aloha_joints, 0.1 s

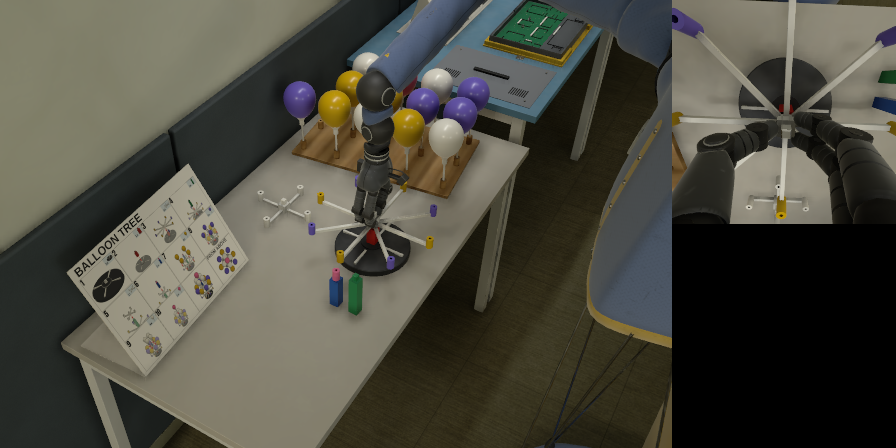R joints 92 39 -122 105 -59 -7 74, 700 -240 861, 1 0 -100, 18 98 0, 17, tips 0 -18 176, 15 22 177, -15 21 178. Torso joints 842. Base. Camera 218 1142 2138, 29 -69 -67, -92 -39 -1
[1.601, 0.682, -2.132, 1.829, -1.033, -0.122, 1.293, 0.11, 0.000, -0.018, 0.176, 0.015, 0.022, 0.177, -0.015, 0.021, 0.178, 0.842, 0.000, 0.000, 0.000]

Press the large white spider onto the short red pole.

[1.588, 0.679, -2.133, 1.820, -1.027, -0.131, 1.288, 0.01, 0.000, 0.008, 0.163, 0.015, -0.001, 0.169, -0.015, -0.001, 0.169, 0.842, 0.000, 0.000, 0.000]
